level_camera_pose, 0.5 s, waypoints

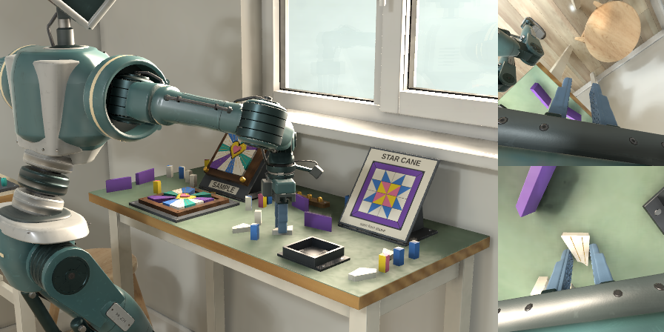R 68 552 1597, 0 100 -1, 15 -1 -99, 26. L -494 417 2097, 0 100 -1, 18 1 98, 28. Base. Camera 572, 0 25 97, 100 2 0
R517638649500600499515499401026 L376604774500600499518501598028 B500500500

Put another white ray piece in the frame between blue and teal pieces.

R514627652501600499519499402022
